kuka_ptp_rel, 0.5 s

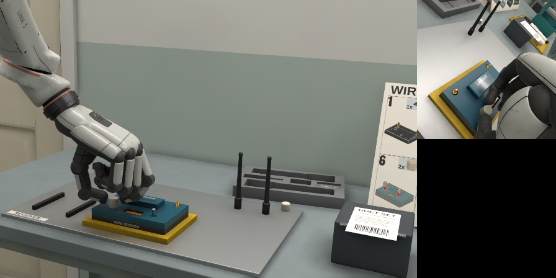R joints -20 7 118 -64 80 97, 526 22 46, 1 -1 -100, 20 -98 2, 7, tips 24 46 154, 26 88 156, 9 61 101, -15 58 89, -31 56 80. Torso joints 371. Base. Camera -298 -369 396, 94 25 -24, 26 -96 4

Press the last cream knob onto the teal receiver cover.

PTP_REL {A1 0.14, A2 -1.61, A3 -0.30, A4 -0.26, A5 0.74, A6 -2.75}
GRIP(7.6)
SET_middle({middle_x 0.0, middle_y 0.3, middle_z 1.1})
SET_ring({ring_x 0.2, ring_y -0.8, ring_z 3.2})
SET_little({little_x 1.0, little_y -0.4, little_z 3.3})
